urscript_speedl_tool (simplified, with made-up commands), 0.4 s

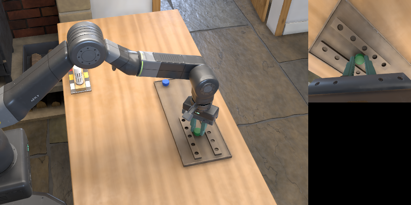R 156 1009 874, 0 100 0, -86 0 50, 24. Base. Camera 1040, 0 71 71, 100 0 0

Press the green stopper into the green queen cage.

speedl(in_tool([-0.018, 0.110, -0.080, -0.01, 0.00, 0.00]), a=5)
rq_move(252)
set_base([0.000, 0.000, 0.000])
